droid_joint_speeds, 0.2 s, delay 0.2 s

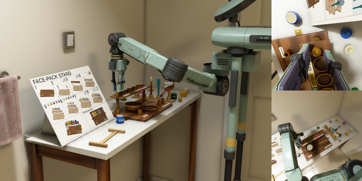R joints -78 107 72 90 72 107 84, 665 258 952, 0 1 -100, 98 -19 0, 29. Torso joints 544. Base. Camera -208 1742 1324, 45 -87 -22, -89 -46 0

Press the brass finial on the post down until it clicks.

[-0.01, 0.00, -0.01, 0.00, 0.00, 0.01, 0.01, 0.90, 0.000, 0.000, 0.000, 0.00]
